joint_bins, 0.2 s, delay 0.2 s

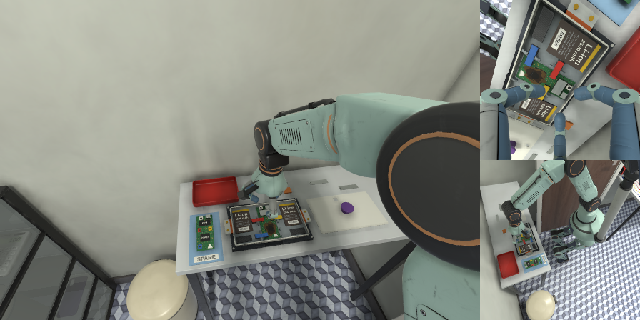R joints -21 20 96 -5 53 10, 457 171 852, 0 -1 -100, 97 23 0, 47, tips 0 -33 138, 27 15 132, -26 15 133. Torso joints 134. Base. Camera 69 217 1390, 73 6 -68, 8 -100 0

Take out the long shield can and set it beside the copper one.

129 130 137 129 114 127 83 128 127 129 128 128 129 128 128 129 128 128 128 128
